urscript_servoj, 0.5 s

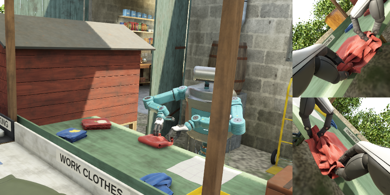R joints 78 44 -80 121 17 -57 65, 575 -81 18, 35 17 -92, 83 40 39, 3, tips 15 39 123, 21 57 125, 4 58 124. L joints 87 40 -90 119 16 -58 73, 576 57 22, 36 -17 -92, -83 40 -39, 9, tips 16 -36 124, 21 -60 125, 4 -59 125. Torso joints 166. Base. Camera 2073 1305 718, -69 -70 -20, -72 69 6
servoj([1.3697, 0.7682, -1.4038, 2.1073, 0.2954, -0.9903, 1.1373]) # right
rq_move(247) # right
set_thumb([0.015, 0.039, 0.123]) # right
set_index([0.021, 0.057, 0.125]) # right
set_middle([0.004, 0.058, 0.124]) # right
servoj([1.5169, 0.7006, -1.5659, 2.0840, 0.2739, -1.0088, 1.2738]) # left
rq_move(232) # left
set_thumb([0.016, -0.036, 0.124]) # left
set_index([0.021, -0.060, 0.125]) # left
set_middle([0.004, -0.059, 0.125]) # left
set_torso([0.166])
set_base([0.000, 0.000, 0.0000])

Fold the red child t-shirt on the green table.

servoj([1.3948, 0.7648, -1.4058, 2.1152, 0.3580, -1.0311, 1.1190]) # right
rq_move(182) # right
set_thumb([0.015, 0.027, 0.125]) # right
set_index([0.021, 0.068, 0.126]) # right
set_middle([0.004, 0.067, 0.125]) # right
servoj([1.5457, 0.6981, -1.5669, 2.0886, 0.3553, -1.0374, 1.2477]) # left
rq_move(176) # left
set_thumb([0.015, -0.026, 0.124]) # left
set_index([0.021, -0.068, 0.125]) # left
set_middle([0.004, -0.072, 0.125]) # left
